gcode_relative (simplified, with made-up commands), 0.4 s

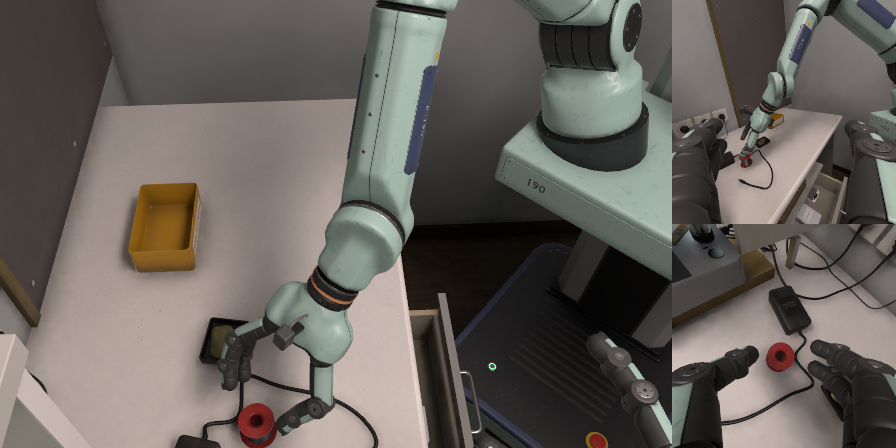R 729 -254 97, 59 -11 -80, 1 -99 14, 66, tips 0 -45 177, 15 44 178, -15 44 178. L 589 35 284, -12 -99 -7, -99 13 -4, 152, tips 0 92 177, 15 -91 178, -15 -91 178. Camera 924 49 883, -47 -42 -78, -67 74 0

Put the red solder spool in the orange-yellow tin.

T1 G91 G1 X11.1 Y-1.7 Z-33.0 A0.0 B0.0 C0.0 S66.2
